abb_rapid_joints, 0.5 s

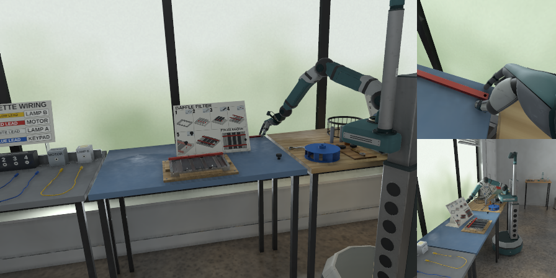R joints -11 59 83 -10 46, 760 170 16, 22 49 -85, 91 -41 0, 21, tips 15 22 124, 15 72 125, 7 44 69. Torso joints 677. Base. Camera -823 1416 573, 85 -46 -27, -49 -87 -6
MoveAbsJ [-10.9,59.1,83.4,-10.0,46.4], vmax, fine, tool0;
g_MoveTo 21.3;
Set_thumb [15.1,21.6,124.2];
Set_index [15.3,72.1,125.4];
Set_middle [6.7,43.7,69.5];
Set_torso [677.3];
Set_base [0.0,0.0,0.0];

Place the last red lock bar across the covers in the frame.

MoveAbsJ [-12.2,59.9,81.1,-9.4,47.7], vmax, fine, tool0;
g_MoveTo 22.2;
Set_thumb [15.5,21.2,124.3];
Set_index [15.6,72.0,125.4];
Set_middle [6.6,43.2,73.5];
